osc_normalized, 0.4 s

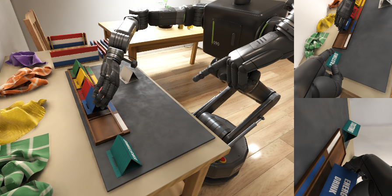R 717 -4 805, 72 -2 -70, 2 100 -1, 87, tips 15 -4 125, 21 101 126, 4 96 126, -12 94 122, -28 95 107. L 463 330 949, -6 6 -100, -76 64 9, 0, tips 26 -83 87, 27 -144 97, 5 -40 64, -10 -38 58, -21 -38 54. Base. Camera 812 517 1162, -40 -71 -58, -88 48 2

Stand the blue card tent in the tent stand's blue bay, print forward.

[-0.006, 0.000, -0.094, 0.000, 0.000, 0.000, -0.50, 0.000, 0.000, 0.000, 0.000, 0.000, 0.000, 0.000, 0.000, 0.000, 0.000, 0.000, 0.000, 0.000, 0.000, 0.000, 0.000, 0.000, 0.000, 0.000, 0.000, 0.000, 1.00, 0.000, 0.000, 0.000, 0.000, 0.000, 0.000, 0.000, 0.000, 0.000, 0.000, 0.000, 0.000, 0.000, 0.000, 0.000, 0.000, 0.000, 0.000]
